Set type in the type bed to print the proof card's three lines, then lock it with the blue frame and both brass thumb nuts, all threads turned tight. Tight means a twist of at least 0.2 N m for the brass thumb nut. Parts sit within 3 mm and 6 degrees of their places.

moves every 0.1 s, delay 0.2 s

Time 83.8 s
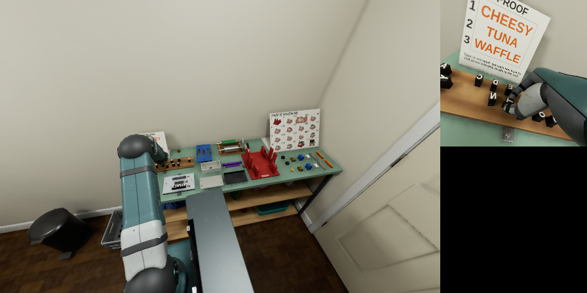C541 R398689421465594505512500599002t515534624i516559626m507544571e435576333 E395541

R502502499502510510500
R502502499502509510500
R501502499502507508500
R501502499502505506500t500503499i500497499
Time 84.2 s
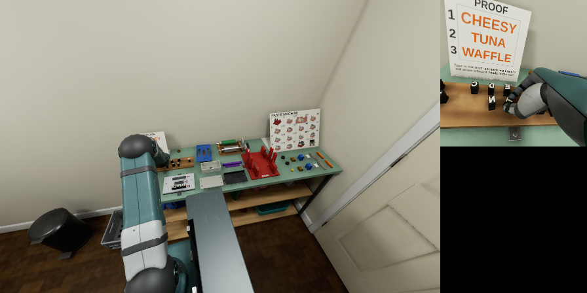C541 R399690421453587513527500596002t516534624i516559626m507544570e435576334 E395541

Rt500501500i500499500
R500501500500501501500t500499500i500501500
Rt500497500i500503500
Rt500496500i500505500
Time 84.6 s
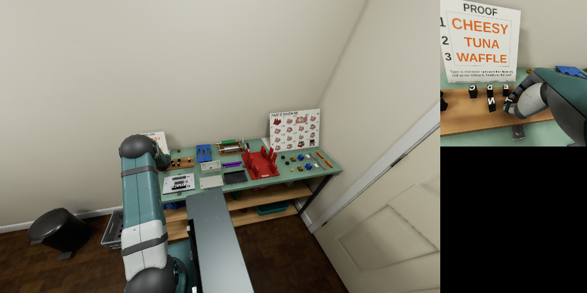C541 R399690421449584517531500595003t516533624i516559626m507544570e435576334 E395541

hold
R500499500m500500501
Rt499500500m500500502
hold
